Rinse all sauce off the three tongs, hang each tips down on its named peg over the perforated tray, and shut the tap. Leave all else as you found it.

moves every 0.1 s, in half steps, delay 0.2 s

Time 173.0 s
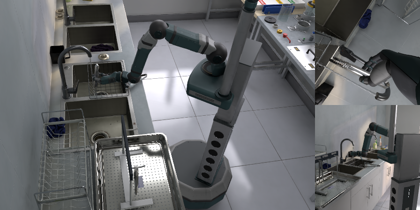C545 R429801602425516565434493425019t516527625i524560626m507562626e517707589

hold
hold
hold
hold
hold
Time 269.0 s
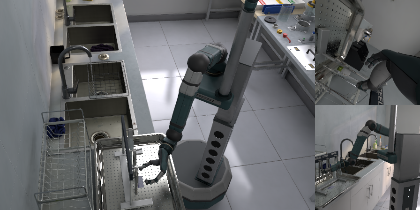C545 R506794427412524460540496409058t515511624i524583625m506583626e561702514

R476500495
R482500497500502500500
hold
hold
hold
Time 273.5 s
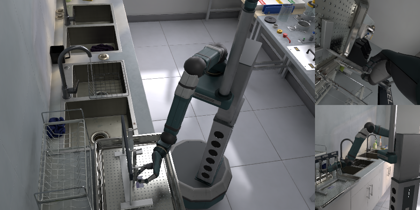C545 R499797426411525463538496407008t516537623i523557623m506562625e558707513

R499494502t500502500i500503501m500494498
R499486502t500499500i501504501m500495498
R502478501t500498500i501504501m500496498
R502472501t500498500m500498499
R502472501t500501500
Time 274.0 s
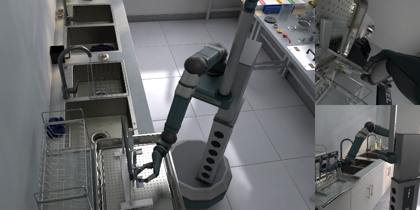C545 R499795426411525463537496407013t516533624i523560624m506562625e558705514

R501478502499500502500t500506499i500498500m500497499
R500486500t500511497i499496499m500494498
R500494500
Rt500506499
Rt500503499
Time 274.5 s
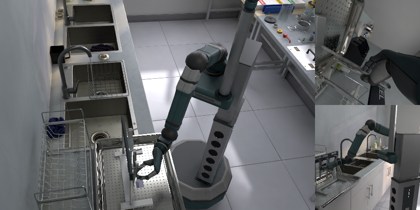C545 R500789426411524462538496408011t516534623i523560624m507561625e559701515

Ri500499500
Rt500501500i500501501m499497499
Rt499501500
Rt499500500m500498499
Rm500498499
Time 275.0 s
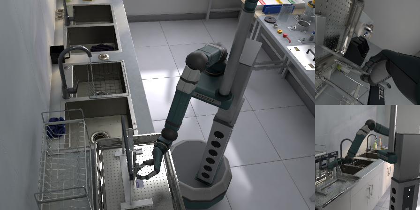C545 R500789426411524462538496408013t516533624i523560625m506561625e559701515

Rt500501500i500501500m500499500
Rt500501500
hold
hold
hold
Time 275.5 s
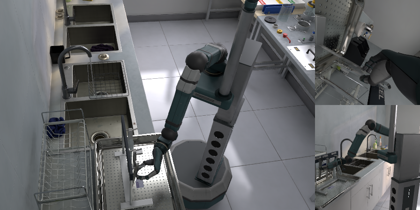C545 R500789426411524462538496408018t515530625i523561625m506563626e559701515

hold
hold
hold
Rt500502500
hold
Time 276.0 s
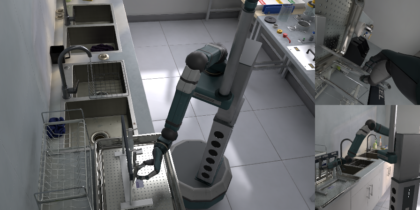C545 R500789426411524462538496408018t515529625i523561625m506563626e559701515

hold
hold
hold
hold
hold
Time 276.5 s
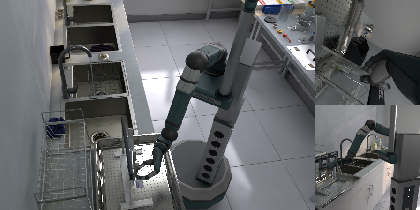C545 R500789426411524462538496408019t515529625i523561625m506563626e559701515

hold
hold
hold
hold
hold
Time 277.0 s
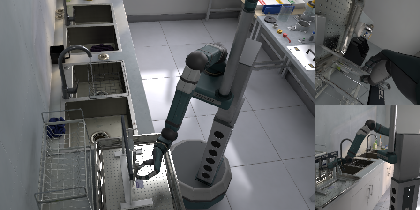C545 R500789426411524462538496408019t515529625i523561625m506563626e559701515

hold
hold
hold
hold
hold
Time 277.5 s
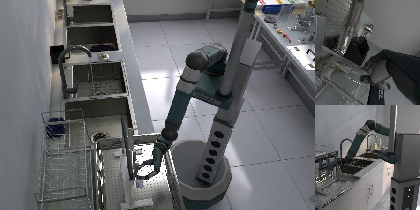C545 R500789426411524462538496408019t515529625i523561625m506563626e559701515

hold
hold
hold
hold
hold
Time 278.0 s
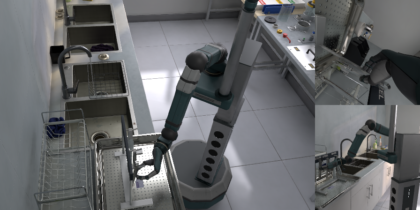C545 R500789426411524462538496408019t515529625i523561625m506563626e559701515

hold
hold
hold
hold
hold
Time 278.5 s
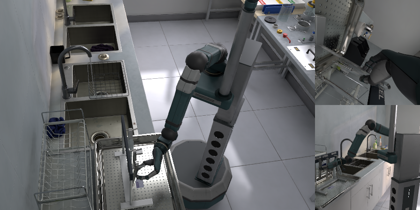C545 R500789426411524462538496408019t515529625i523561625m506563626e559701515

hold
hold
hold
hold
hold
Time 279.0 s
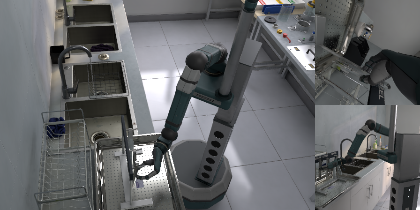C545 R500789426411524462538496408019t515529625i523561625m506563626e559701515

hold
hold
hold
hold
hold
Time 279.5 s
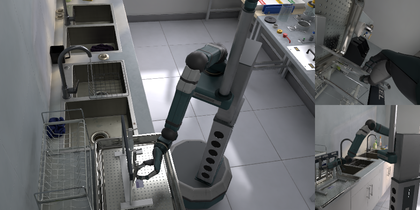C545 R500789426411524462538496408019t515529625i523561625m506563626e559701515

hold
hold
hold
hold
hold
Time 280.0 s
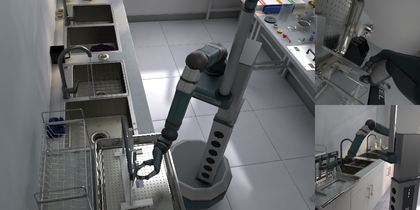C545 R500789426411524462538496408019t515529625i523561625m506563626e559701515

hold
hold
hold
hold
hold
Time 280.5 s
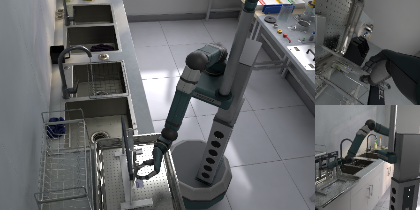C545 R500789426411524462538496408019t515529625i523561625m506563626e559701515

hold
hold
hold
hold
hold
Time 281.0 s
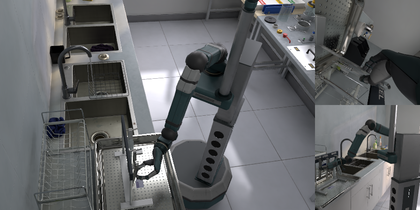C545 R500789426411524462538496408019t515529625i523561625m506563626e559701515

hold
hold
hold
hold
hold
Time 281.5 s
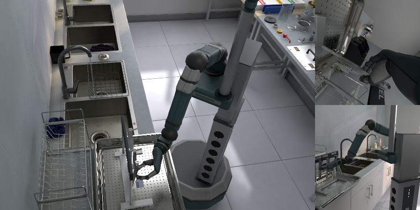C545 R500789426411524462538496408019t515529625i523561625m506563626e559701515

hold
hold
hold
hold
hold
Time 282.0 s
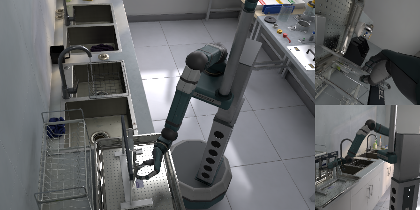C545 R500789426411524462538496408019t515529625i523561625m506563626e559701515

hold
hold
hold
hold
hold
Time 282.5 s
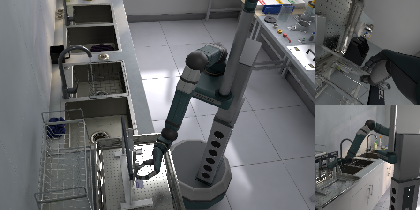C545 R500789426411524462538496408019t515529625i523561625m506563626e559701515

hold
hold
hold
hold
hold
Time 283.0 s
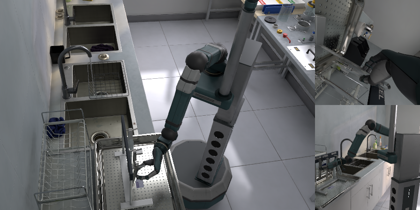C545 R500789426411524462538496408019t515529625i523561625m506563626e559701515

hold
hold
hold
hold
hold
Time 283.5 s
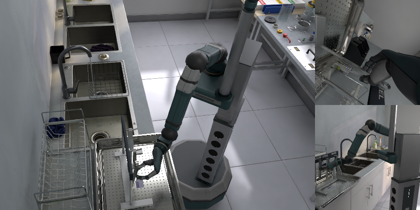C545 R500789426411524462538496408019t515529625i523561625m506563626e559701515

hold
hold
hold
hold
hold
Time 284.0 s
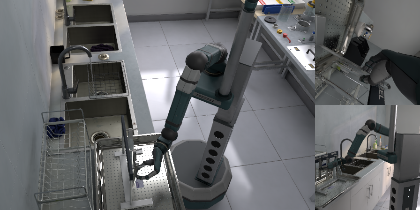C545 R500789426411524462538496408019t515529625i523561625m506563626e559701515

hold
hold
hold
hold
hold
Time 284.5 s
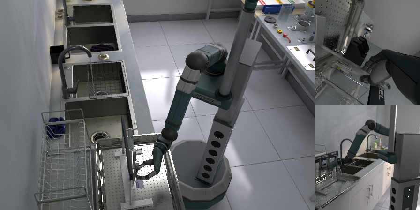C545 R500789426411524462538496408019t515529625i523561625m506563626e559701515

hold
hold
hold
hold
hold
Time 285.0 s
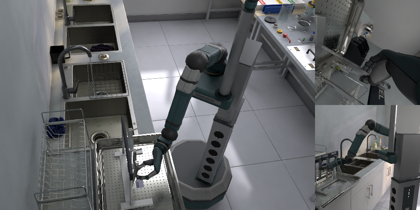C545 R500789426411524462538496408019t515529625i523561625m506563626e559701515

hold
hold
hold
R513500504500498500500
R527500508
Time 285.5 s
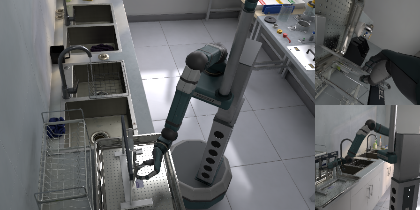C545 R500789426411524462538496408019t515529625i523561625m506563626e559701515

R537498508500496500500
R545496511500494500500
R547498511500494500500
R547498511500494500500
R545498517500494500500
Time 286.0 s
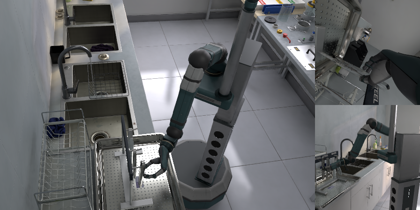C545 R509789428412524459541496409019t515529625i523562625m506563626e562698515

R537498531
R516498567499504498500
R494498602499510498500
R485496618499512498500
R486496623499514498500
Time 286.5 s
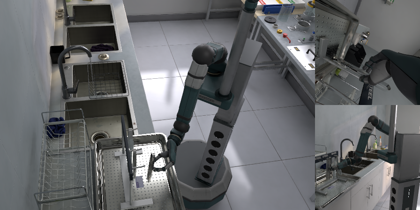C545 R517789440413525458542495409019t516529625i523562625m506563626e565692517

R486498623499516498500
R484500622499516498500
R472502621499520498500
R458504617501522498500
R442506610500524500500
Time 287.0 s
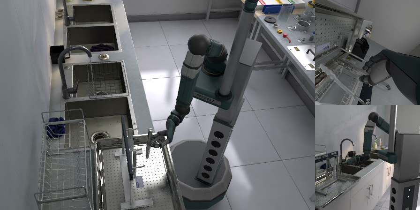C545 R514788472409527469530493405019t516529625i523562625m506563626e560685525

R431508605500526500500
R425510601500528500500
R423512601499528502500
R422514600499528502500
R420514598499528502500
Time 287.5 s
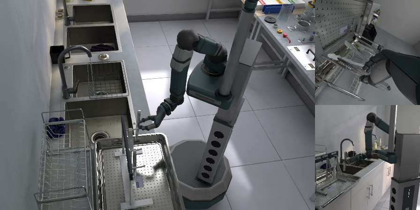C545 R498791501404528491507492401019t516529625i523562625m506563626e548685535

R422516598499528502500
R427516602499528502500
R433514606499528502500
R438516607500528500500
R444514609499528502500
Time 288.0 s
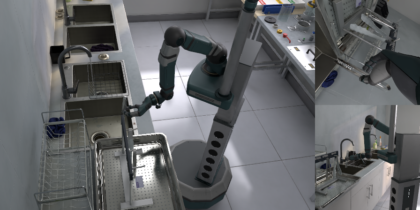C545 R478795528405526516481492402019t516529625i523562625m506563626e534690548

R449516614499528502500
R453516615499526502500
R455516614499526502500
R450516610499526504500
R445516605498524506500
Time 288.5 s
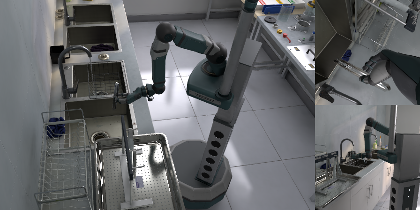C545 R464799559411525539458490410019t516529625i523562625m506563626e525695564

R440516593500520508500
R436516586500518508500
R431516580500516508500
R431516576499516510500
R432516576499514510500
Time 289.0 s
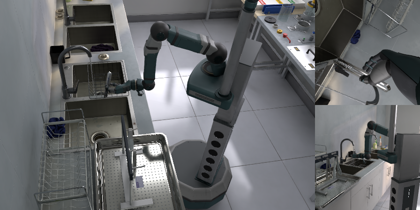C545 R448803585419520556441486420019t516529625i523562625m506563626e518704579

R434516577499514510500
R445514568500512508500
R460510553500508506500
R477504529501504504500
hold
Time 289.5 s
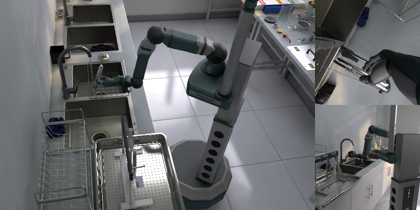C545 R432807605425514565433481428019t516529625i523562625m506563626e515716590

hold
hold
R500500500
hold
hold
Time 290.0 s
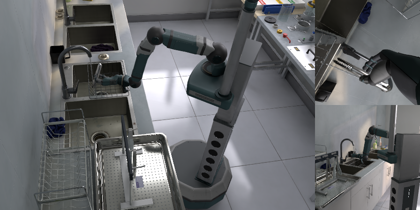C545 R430808607426512566433480429019t516529625i523562625m506563626e514718592

hold
hold
hold
hold
hold
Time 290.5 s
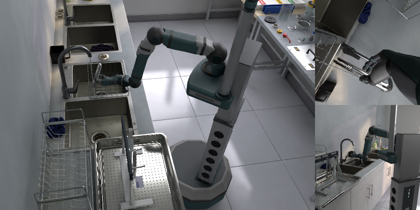C545 R430808607426512566433480429019t516529625i523562625m506563626e514718592

hold
hold
hold
hold
R495500509497502503500
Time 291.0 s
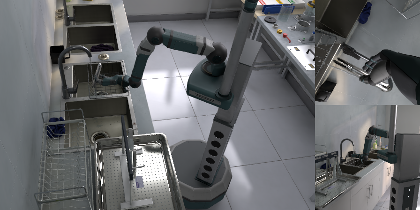C545 R430808607426512566433480429019t516529625i523562625m506563626e514718592

R490500520496502505500
R487500525496504507500
R484500529495504509500
R486500527495504509500
R490500520498502508500
